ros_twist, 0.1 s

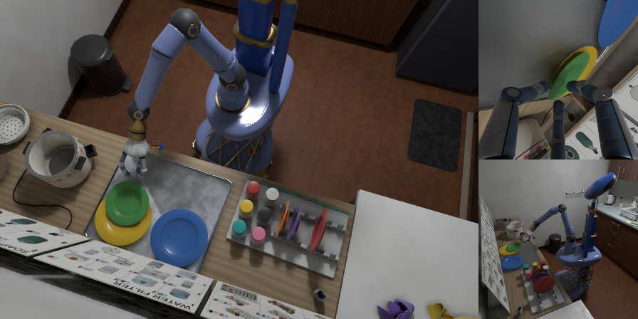R 573 -169 91, 67 9 -74, 73 10 68, 32, tips 0 -24 147, 21 12 147, -20 12 146. Base. Camera 759 342 1282, -32 -14 -94, -42 91 1

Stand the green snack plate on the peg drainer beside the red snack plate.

twist: {linear: {x: 0.035, y: 0.002, z: -0.128}, angular: {x: 0.07, y: -0.53, z: 0.00}}
gripper: {position: 0.032}
thumb: {thumb_x: 0.000, thumb_y: 0.000, thumb_z: 0.000}
index: {index_x: 0.000, index_y: 0.000, index_z: 0.000}
middle: {middle_x: 0.000, middle_y: 0.000, middle_z: 0.000}
cmd_vel: {linear: {x: 0.000, y: 0.000}, angular: {z: 0.00}}
